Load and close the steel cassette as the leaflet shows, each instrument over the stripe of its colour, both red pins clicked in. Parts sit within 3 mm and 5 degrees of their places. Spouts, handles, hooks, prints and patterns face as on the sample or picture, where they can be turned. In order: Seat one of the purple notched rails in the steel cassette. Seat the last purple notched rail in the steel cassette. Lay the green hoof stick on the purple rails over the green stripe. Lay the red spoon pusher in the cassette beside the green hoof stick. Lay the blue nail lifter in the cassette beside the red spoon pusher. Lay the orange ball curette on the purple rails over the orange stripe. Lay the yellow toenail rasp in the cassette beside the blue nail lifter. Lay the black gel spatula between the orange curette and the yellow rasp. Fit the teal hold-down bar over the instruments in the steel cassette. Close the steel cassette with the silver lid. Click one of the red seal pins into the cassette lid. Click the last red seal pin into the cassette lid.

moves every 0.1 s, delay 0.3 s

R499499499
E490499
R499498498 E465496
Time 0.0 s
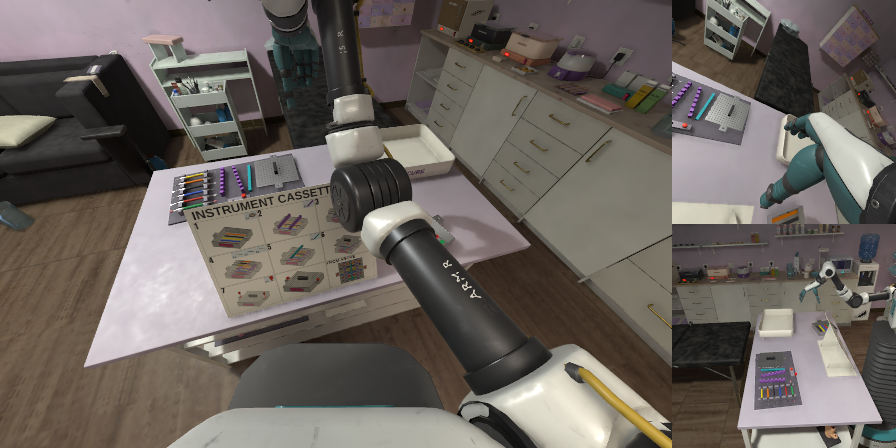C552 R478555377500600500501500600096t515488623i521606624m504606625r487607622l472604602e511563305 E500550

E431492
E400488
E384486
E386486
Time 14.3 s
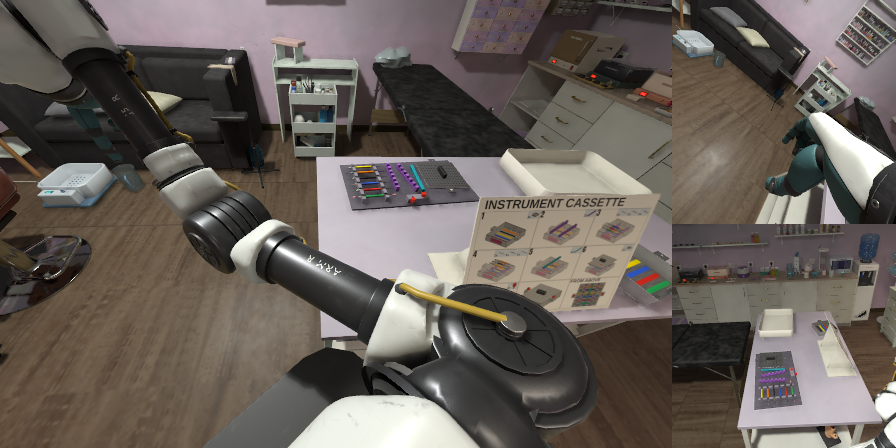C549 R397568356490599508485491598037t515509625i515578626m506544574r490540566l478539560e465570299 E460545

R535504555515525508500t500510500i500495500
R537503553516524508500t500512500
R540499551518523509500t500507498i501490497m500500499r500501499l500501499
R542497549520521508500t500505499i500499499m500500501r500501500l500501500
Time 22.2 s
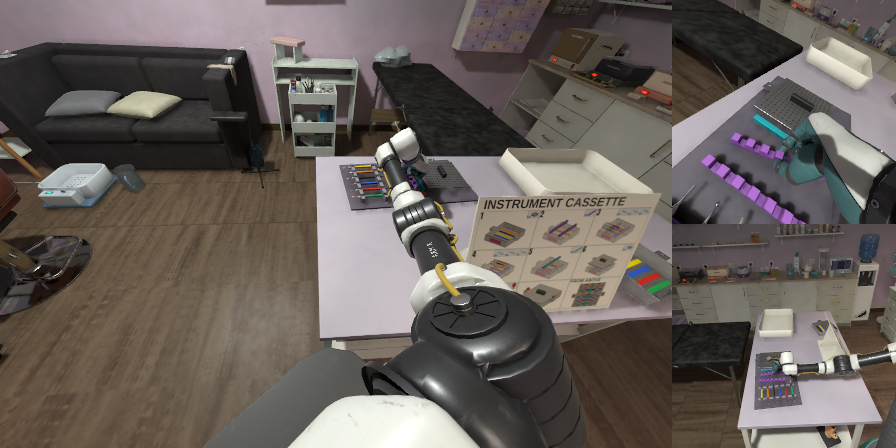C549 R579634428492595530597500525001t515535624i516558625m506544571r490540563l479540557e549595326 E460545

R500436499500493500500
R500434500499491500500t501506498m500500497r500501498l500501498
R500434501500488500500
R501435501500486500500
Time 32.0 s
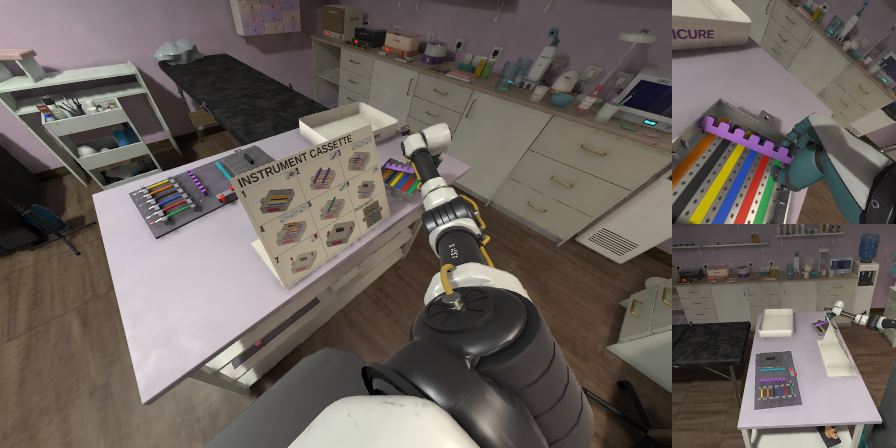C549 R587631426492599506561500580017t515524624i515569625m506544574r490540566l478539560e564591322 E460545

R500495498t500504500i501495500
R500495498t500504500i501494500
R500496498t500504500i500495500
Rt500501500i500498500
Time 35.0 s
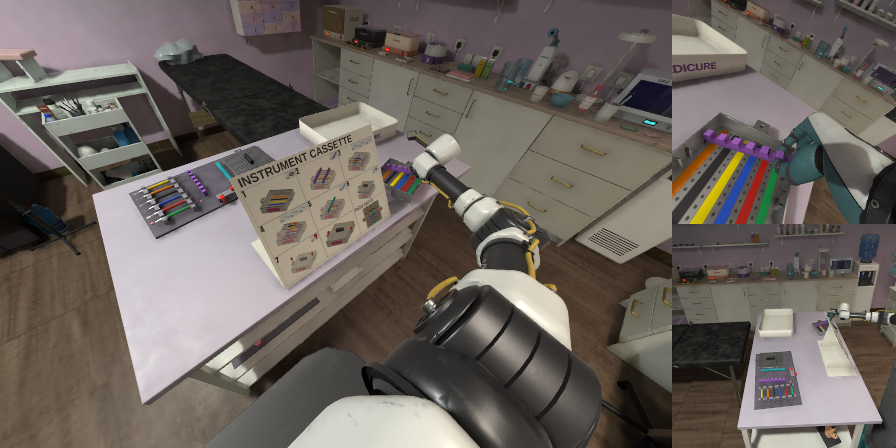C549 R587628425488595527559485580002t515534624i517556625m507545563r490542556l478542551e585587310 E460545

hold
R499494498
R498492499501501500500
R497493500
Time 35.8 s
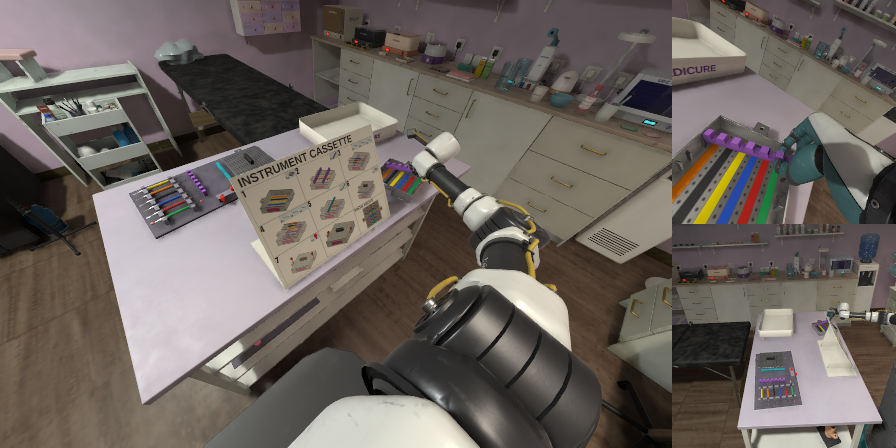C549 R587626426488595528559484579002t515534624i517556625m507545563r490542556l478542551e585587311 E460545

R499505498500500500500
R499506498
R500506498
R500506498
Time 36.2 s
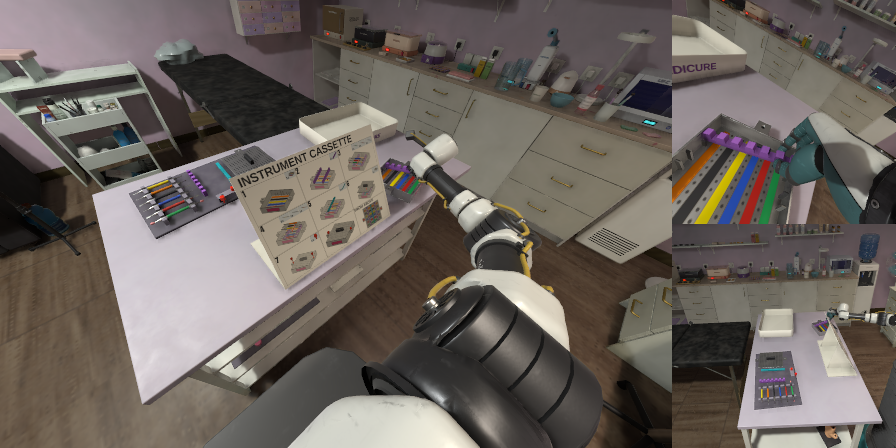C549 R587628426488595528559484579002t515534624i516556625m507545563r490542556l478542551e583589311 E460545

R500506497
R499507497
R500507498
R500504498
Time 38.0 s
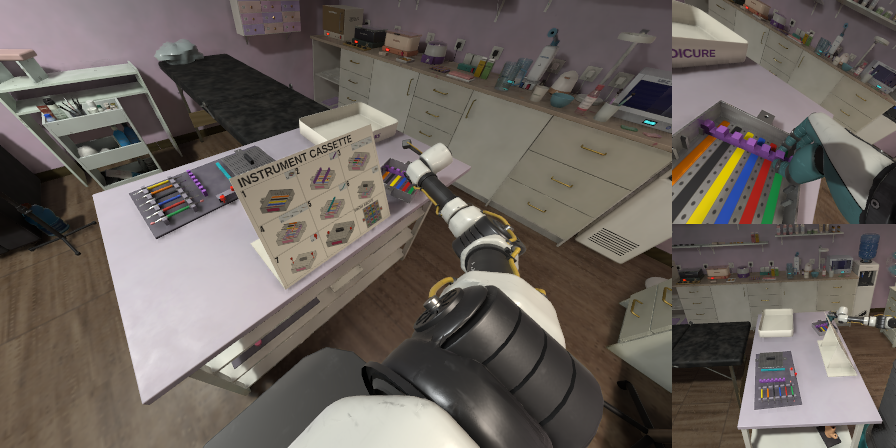C549 R587635426491596526560485579002t516534624i516557625m507545563r490543556l478542551e580594311 E460545

R499500498499501498500
hold
hold
R500498498
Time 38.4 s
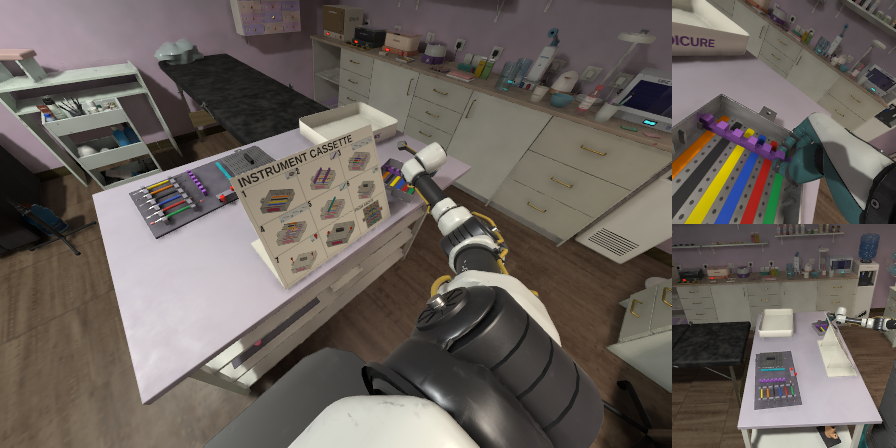C549 R587637426496597522560484579002t516534624i516557625m507545563r490543556l478542551e575596313 E460545

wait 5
Rt501506498i501495498
Rt499500500i500499500
Rt500498500i500502500
Rt500496500i499504500
Rt500494500i499508500m500500502r500499502l500499501
Ri499507500m500501504r500497503l501497503
Rt500498500m500500505r500498506l501498505
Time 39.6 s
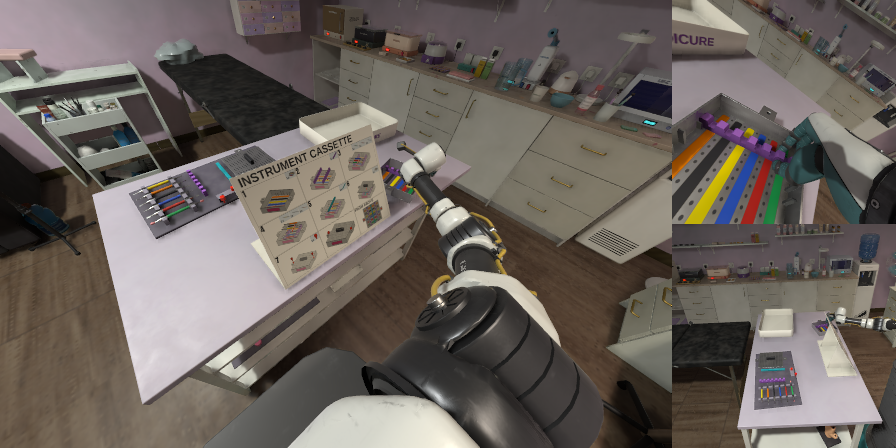C549 R587637426497598522560484579004t515532624i516558626m507545563r490543556l478542551e574597314 E460545

Ri500501500m500497506r500499504
R499494498m500497505r500500503l500500502
R499488498m500499505r500500502l500500503
R500478498r500500502
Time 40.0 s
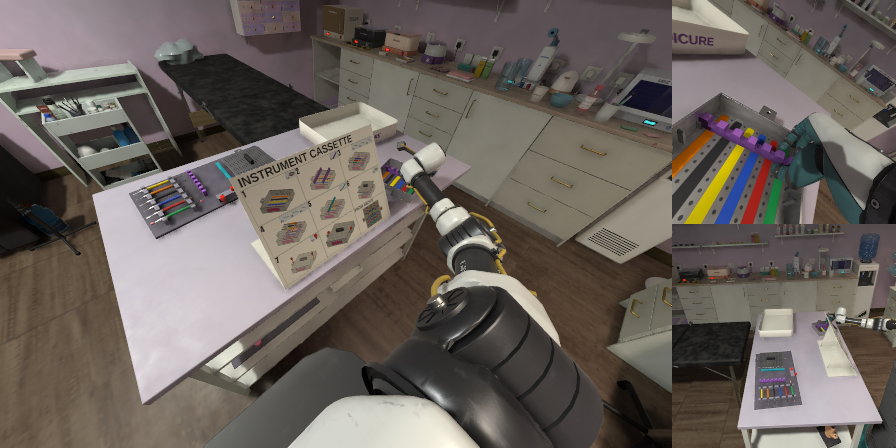C549 R587637426497598522560484579013t515528624i515566625m507545567r490540560l479539555e574597313 E460545

R501469499r500500502l500500503
R504459499499501500500t500503499i500497499m499501501r500500503l501500502
R508449500499504500500t500507498i501492498m499500499r500500501l501500500
R511441497498509500500t500502500i500498500m500500501r500500501l501500501
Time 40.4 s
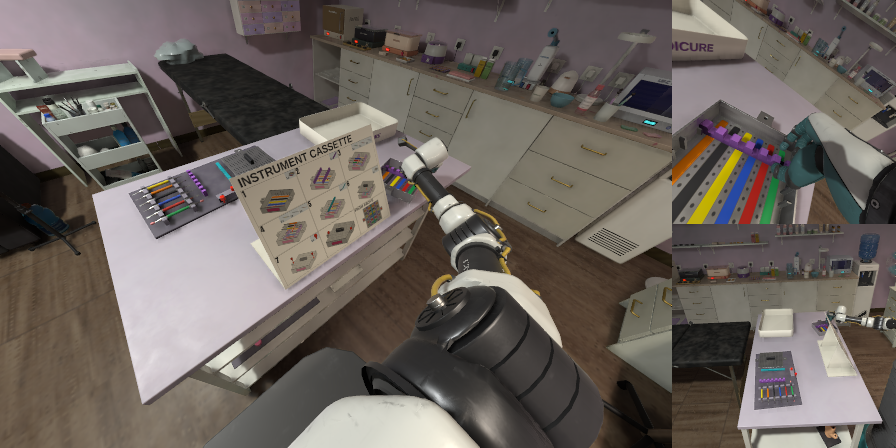C549 R587632426497598522560484578011t515528624i515565626m507543573r490540563l478539558e575595313 E460545

R513436493497514501500t500504499i500496499m500500499r500500499l500500499
R514435488497519501500t501507498i501494498m500500497r500500497l500500497
R513440484496521501500t500498501i500503501m500500501r500500501l500500501
R512444481496522501500i499505502
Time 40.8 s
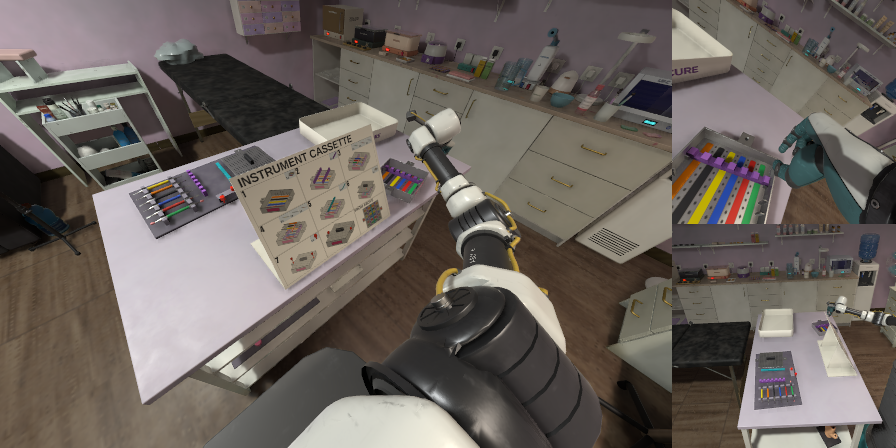C549 R590615426498598521565485575004t515532623i516560624m506543573r490540565l479539559e577587317 E460545

R511447479496522501500m500500502r500500502l500500502
R512449476496523501500m500501501r500500501
R513451474495523501500
R514450471495524501500
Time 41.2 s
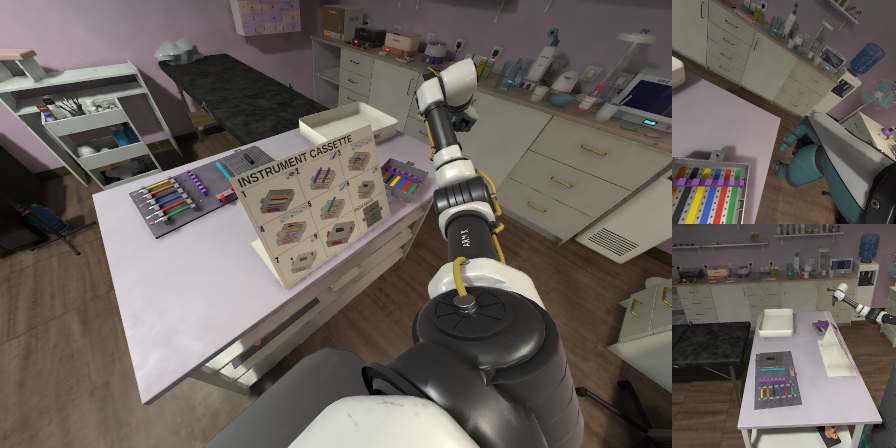C549 R597587420501599515585491551007t515531624i516563626m506543574r490540566l479539560e567580326 E460545

R515452469496523500500
R517458468497522500500
R518469470497519500500
R514484478498513500500
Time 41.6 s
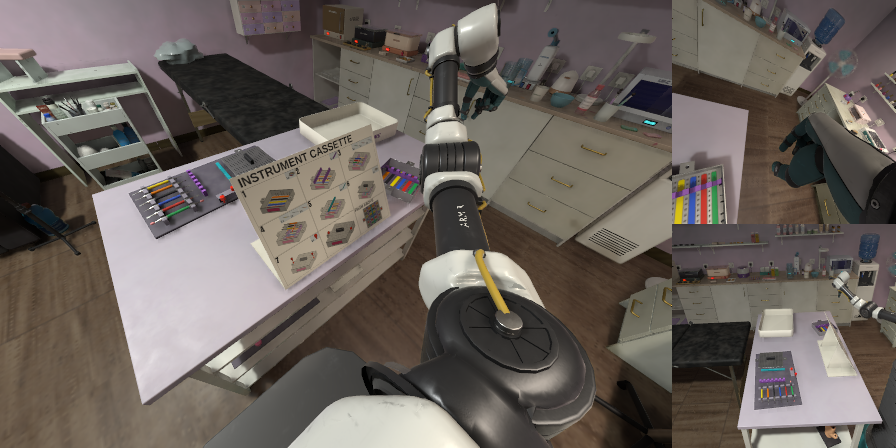C549 R602567409503600509598496521009t515530624i515563626m506544574r490540566l478539560e554564333 E460545

R510495486499508499500
hold
R501499496499501500500
hold
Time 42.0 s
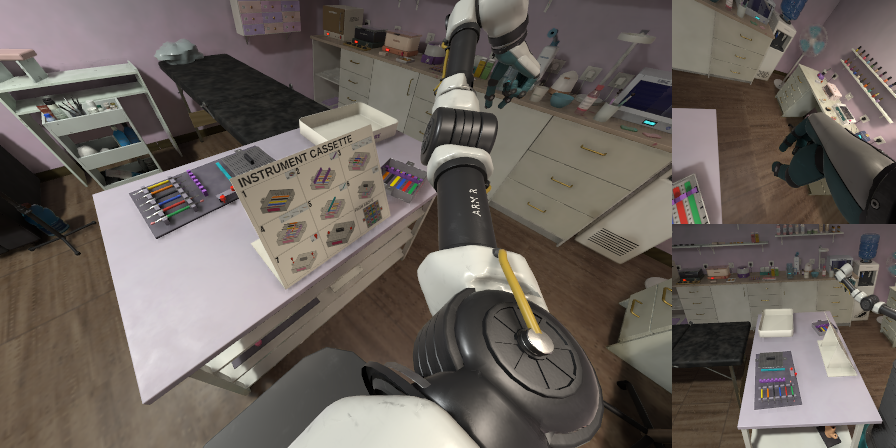C549 R609557399504600505600496498009t515530624i515563626m506544574r490540566l478539560e552550334 E460545

hold
hold
B501500503
B502501511
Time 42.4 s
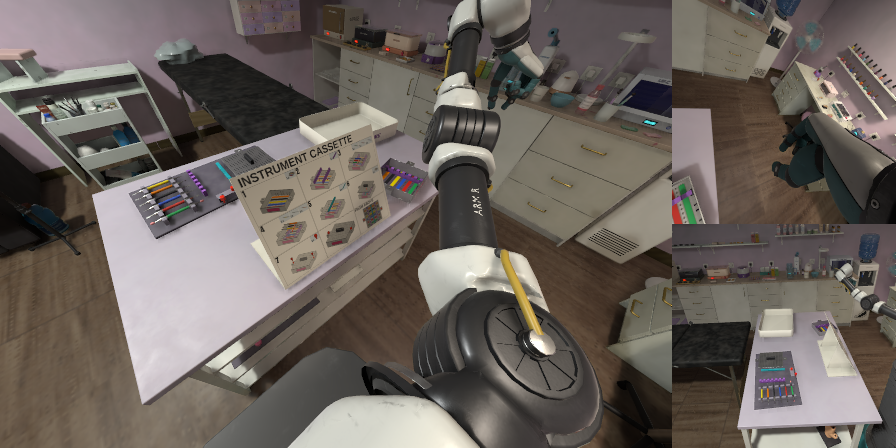C549 R610557398504600503600496496009t515530624i515563626m506544574r490540566l478539560e553549334 E460545

B503501521
B505501530
B506502538
B508503546
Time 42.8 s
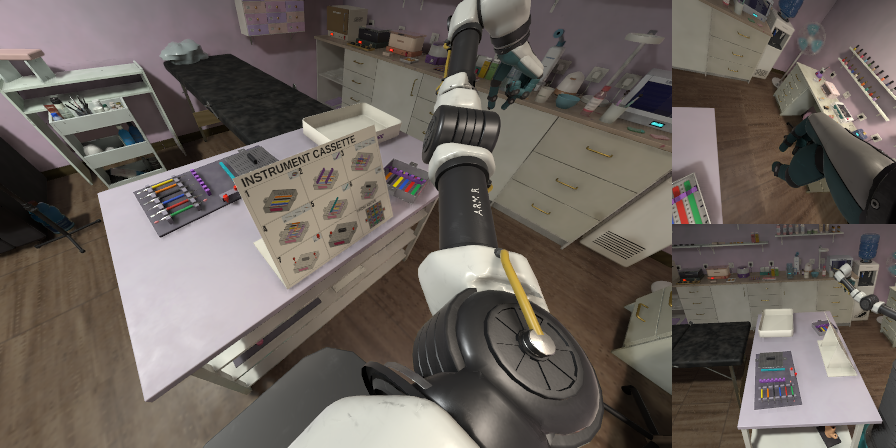C549 R610557399504600504600496496009t515530624i515563626m506544574r490540566l478539560e553549334 E460545

B509503553
B510504561
B511504568
B512504571
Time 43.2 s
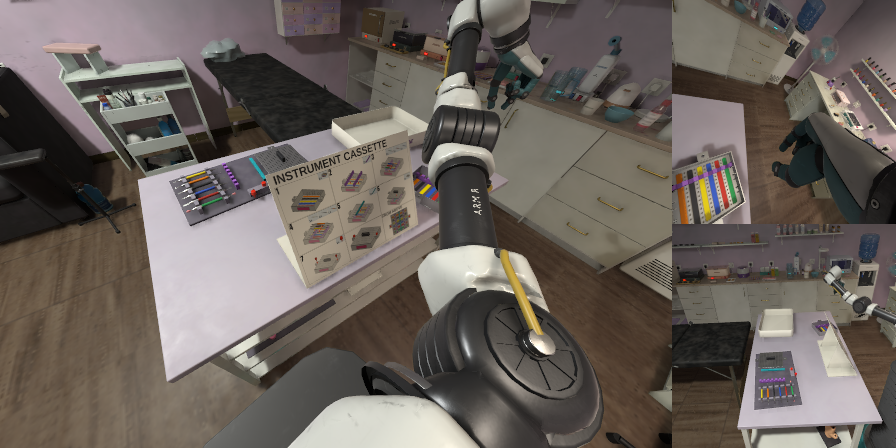C549 R609557399504600504600496496009t515530624i515563626m506544574r490540566l478539560e555549333 E460545

B512505575
B513505579
B513505580
R499498497 B513505581
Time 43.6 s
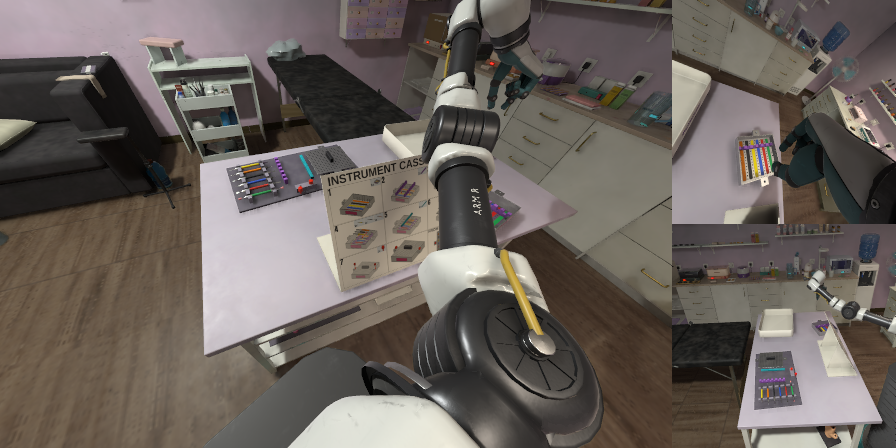C549 R609557399504600503600496496009t515530624i515563626m506544574r490540566l478539560e556549332 E460545

B513505582
B513505580
B513505578
B512505574
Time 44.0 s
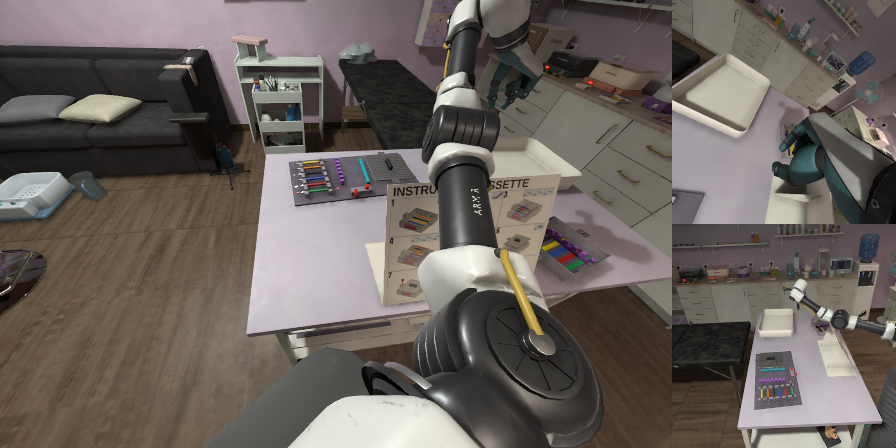C549 R609557399504600503600496496009t515530624i515563626m506544574r490540566l478539560e557549332 E460545

B512504570
B511504565
B509503558
B508503552
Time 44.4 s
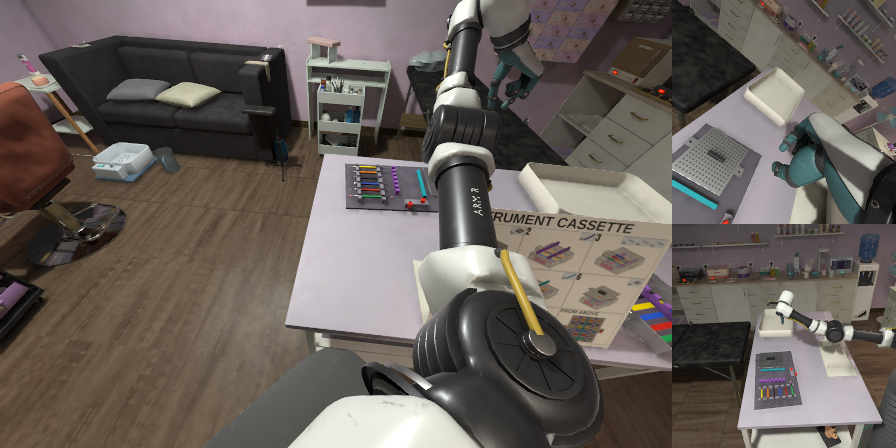C549 R610557398504600503600496496009t515530624i515563626m506544574r490540566l478539560e556549332 E460545

B507502544
B506502535
B504502526
B503501518
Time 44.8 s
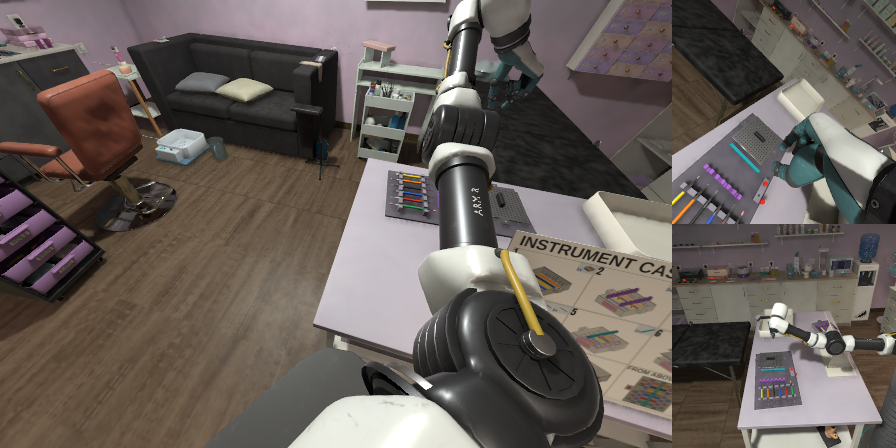C549 R610557398504600503600496496009t515530624i515563626m506544574r490540566l478539560e555549333 E460545

hold
hold
hold
hold
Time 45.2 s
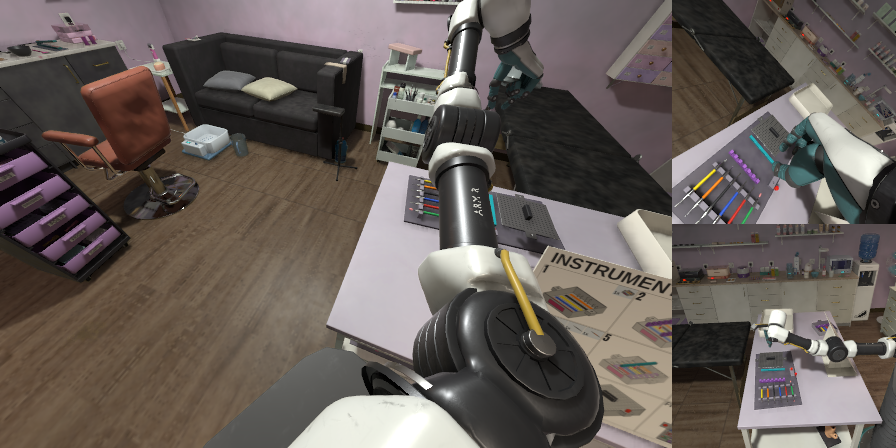C549 R610557399504600503600496496009t515530624i515563626m506544574r490540566l478539560e554549333 E460545

hold
hold
hold
hold
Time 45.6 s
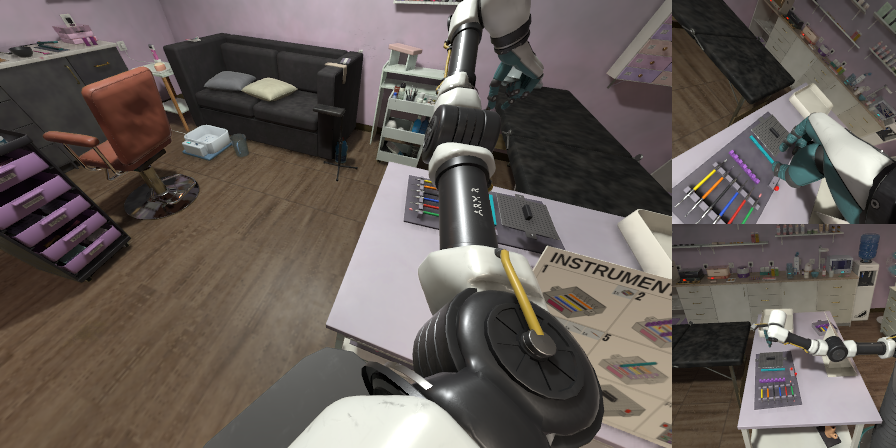C549 R610557399504600504600496496009t515530624i515563626m506544574r490540566l478539560e552549334 E460545

hold
R501505496500501500500
R502514494500503500500
R505529492500505501500
R508542490499507501500
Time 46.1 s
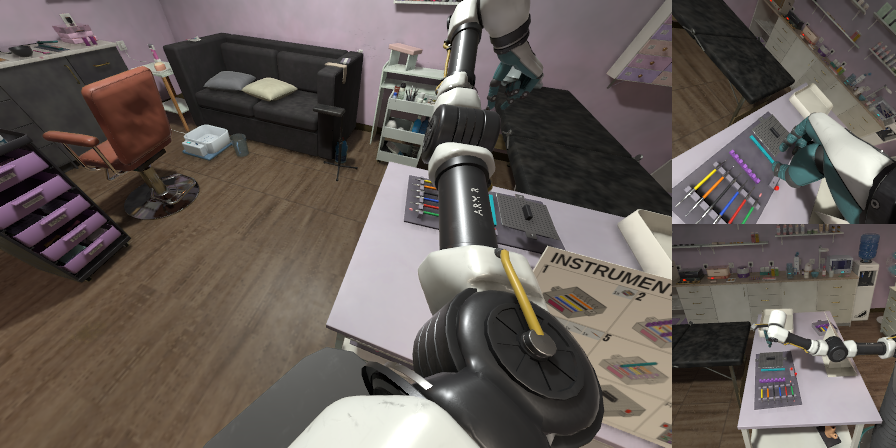C549 R610557399504600504600496496009t515530624i515563626m506544574r490540566l478539560e553549334 E460545

R510551489499509501500
R510555489499509501500
R509556489499509501500
R509558488499509502500
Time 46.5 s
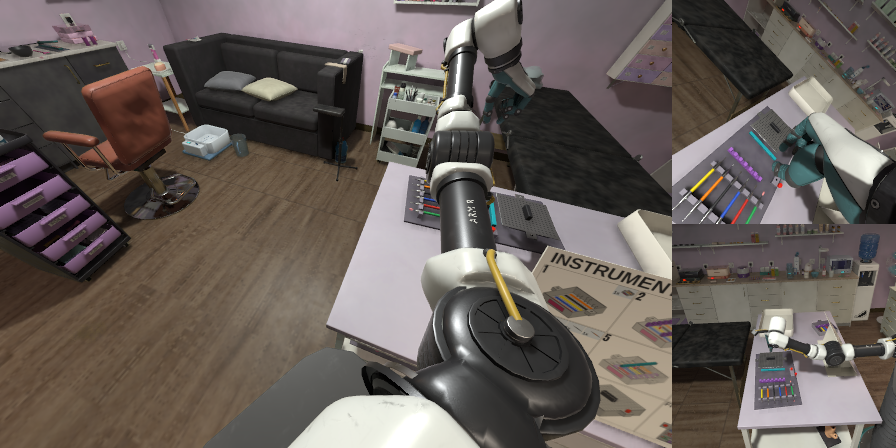C549 R612569397503600503599497490009t515530624i515563626m506544574r490540566l478539560e558561333 E460545

R509561488500509502500
R509563488500508502500
R508561489499507502500
R506556490499507501500
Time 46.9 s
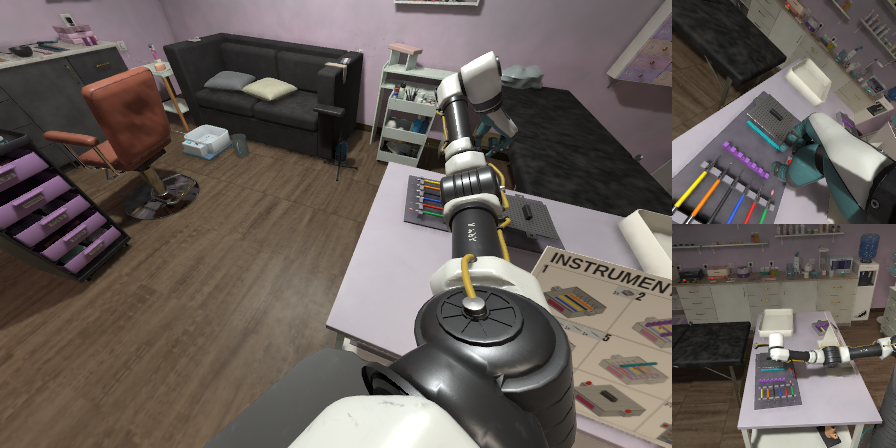C549 R615593393502600501597498477009t515530624i515563626m506544574r490540566l478539560e569575326 E460545

R504545492500505501500
R502530494500503500500
R501515495
hold
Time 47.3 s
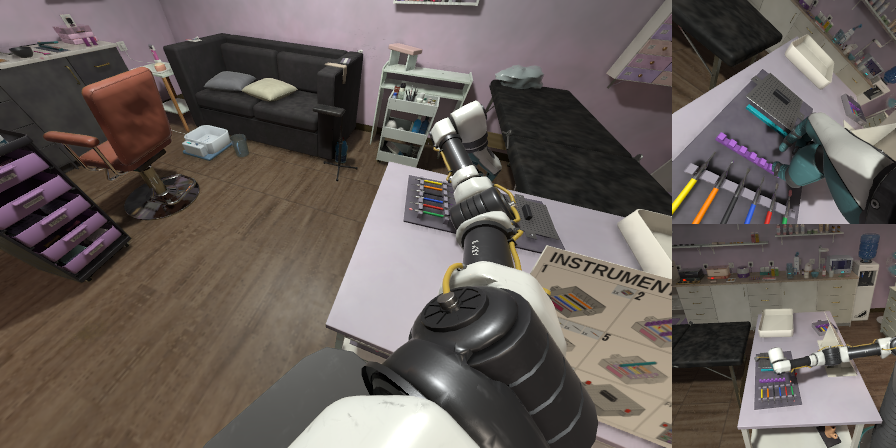C549 R619618390500600500594500466009t515530624i515563626m506544574r490540566l478539560e575583320 E460545

hold
hold
hold
R499498497
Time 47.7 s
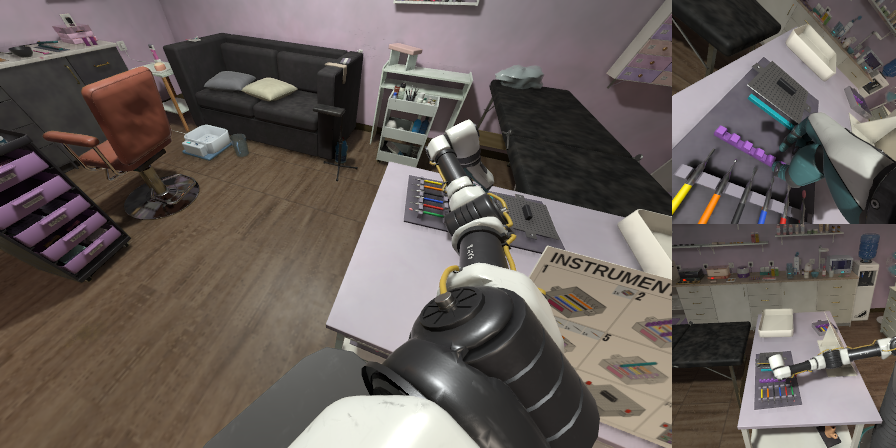C549 R620627389500600500593500464009t515530624i515563626m506544574r490540566l478539560e575586319 E460545

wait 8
R500504497
R500510497
R499515497
R499517497t500506500i501494500
R499514497
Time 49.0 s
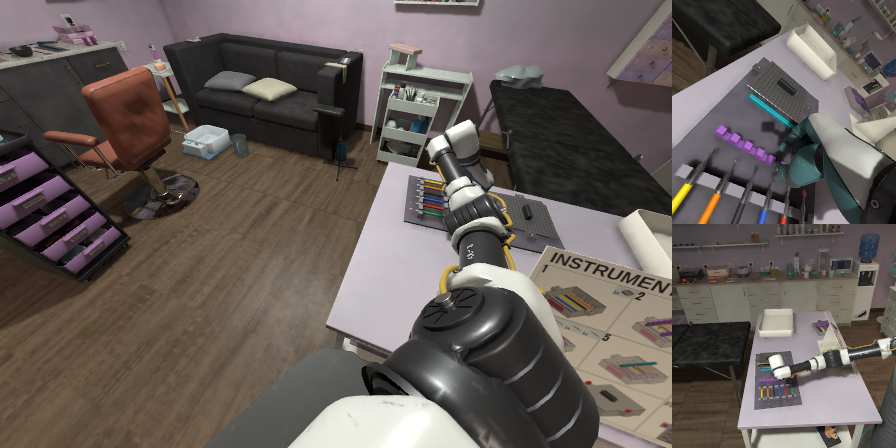C549 R620628389500600500593500464009t515530624i515563626m506544574r490540566l478539560e574586319 E460545

R499508497i501493500
R499503497t500503500
Rt500504499i500494498r500500499
Rt501509497i502491496m500500497r500500497l501500498
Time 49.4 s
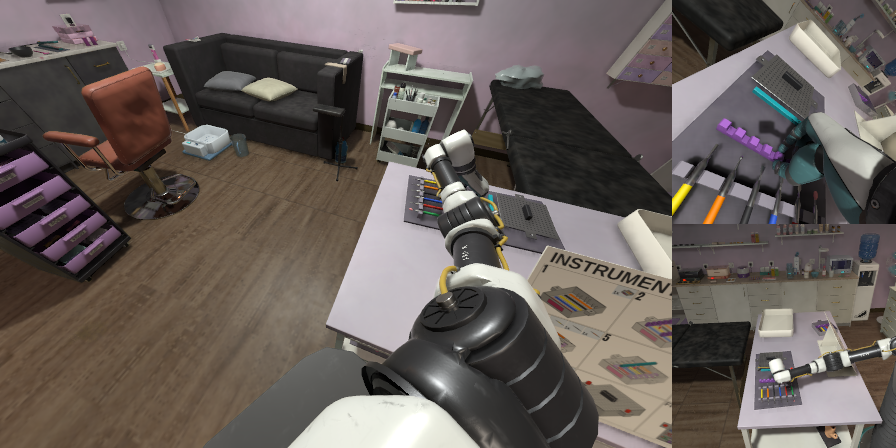C549 R620635389500600500593500464003t515534625i516559626m506544574r490540566l478539560e571589320 E460545

Rt501511496i502489496
Rm500500497r500500497l501501497
R499495497t501509497m500500497r500500497
R499488496m500500497r500500497l501500497
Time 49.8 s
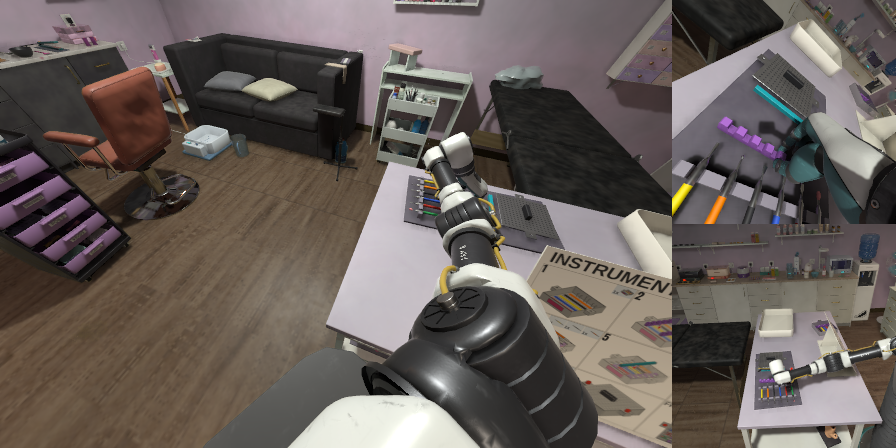C549 R620636390500600500593500464001t515535625i516558626m506544574r490540565l479539559e571589320 E460545

R499481496m500500497r500500497l500500498
R499478496
R499482497t501510497m500500497r500501497l500500498
hold
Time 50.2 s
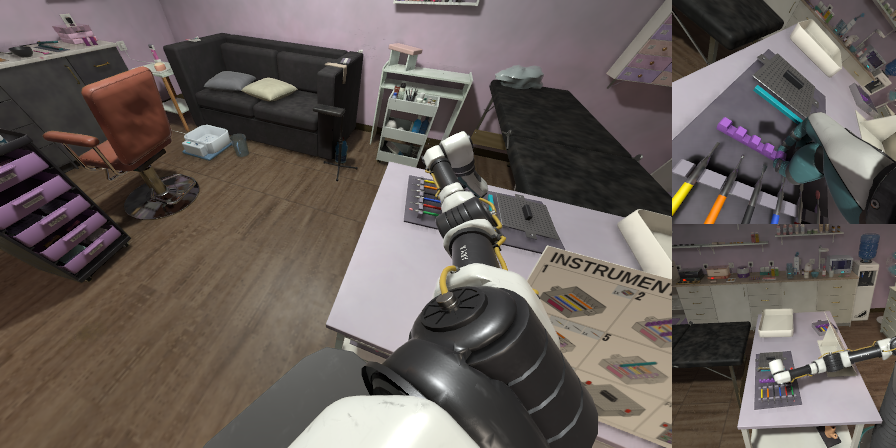C549 R620635389500600500593500464001t515535624i516557626m506544569r490540561l479540556e572589320 E460545

R499496497500500501500m500500497l500501498
hold
Rm500500497r499501499l500501498
hold
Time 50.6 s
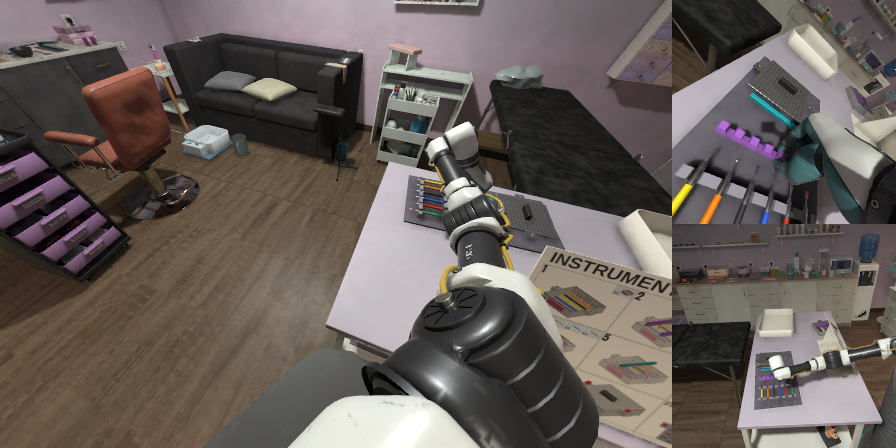C549 R620629390500600500593500464001t515535624i516557626m507544566r490540558l479540553e573587319 E460545

R499494496e498497501
R499488496m500501499r500501499l500501499e497490501
R499481497501500500500e495482502
R499475496e493477502
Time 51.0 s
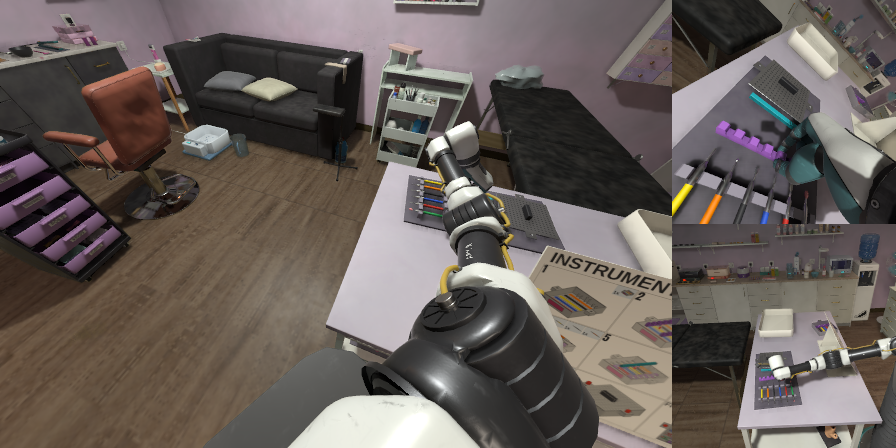C549 R620629390500600500593500464001t515535624i516557626m507544563r490541557l478541551e574586319 E460545

R499470496e493474503
R499470496e493474503
R499475496e493476503
R499477497e492475503
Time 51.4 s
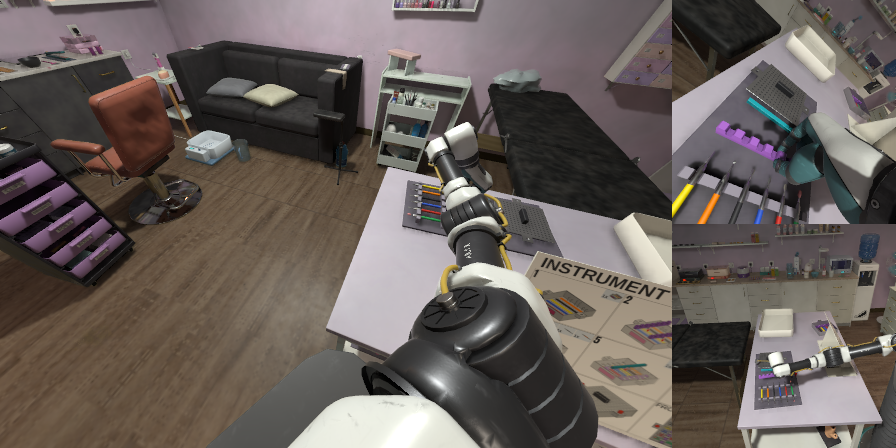C548 R618629391499600500593501464001t515535624i516557626m507545562r490542556l478542551e571587321 E460545

R499476497e492474503
R498475497e493474503
R499475496e494474503
R499477496e494474503
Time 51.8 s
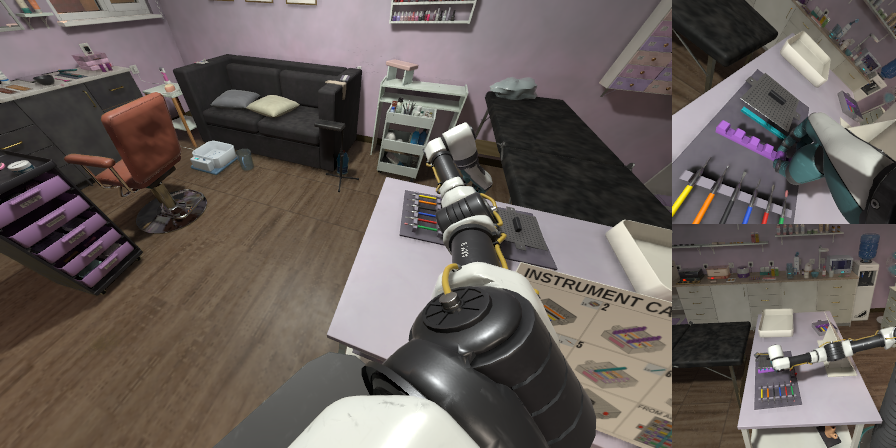C547 R616628394499600500593501464001t515535624i516557626m507545562r490542556l478542550e567586324 E460545

R499476496e494474503
R498476497e494474503
R498476496e494474503
R498479496e494475503
